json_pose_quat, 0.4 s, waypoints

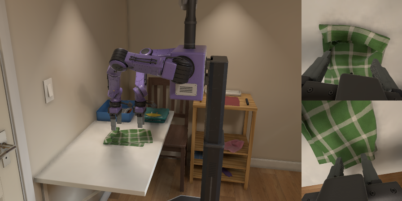R 327 -8 868, -1 -1 -100, 1 -100 1, 42. L 471 35 867, -1 1 -100, 2 -100 -1, 94. Base. Camera -71 1509 1526, 21 -93 -31, -98 -22 0
{"right": {"position": [0.327, -0.008, 0.868], "rotation": [0.004, 1.000, 0.004, -0.004], "gripper": 0.042}, "left": {"position": [0.471, 0.035, 0.867], "rotation": [0.003, -1.000, -0.010, 0.003], "gripper": 0.094}, "base": [0.000, 0.000, 0.000]}

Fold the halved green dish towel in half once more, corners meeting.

{"right": {"position": [0.309, 0.007, 0.800], "rotation": [0.000, 1.000, 0.001, -0.003], "gripper": 0.039}, "left": {"position": [0.460, 0.017, 0.805], "rotation": [0.001, -1.000, -0.004, 0.002]}}
